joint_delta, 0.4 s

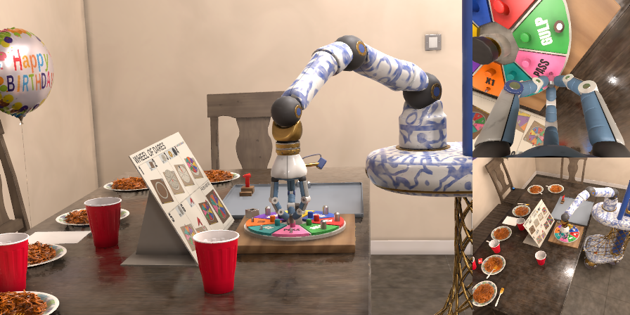R joints -46 62 17 59 -17 61 -28, 420 494 851, 0 0 -100, 0 100 0, 11, tips 0 -13 146, 12 7 146, -11 6 146. Torso joints 538. Base. Camera 257 2314 1292, 16 -97 -16, -99 -15 -5

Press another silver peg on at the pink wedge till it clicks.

R499514498494498492499489t500505498i494496496m507496496 B500500500
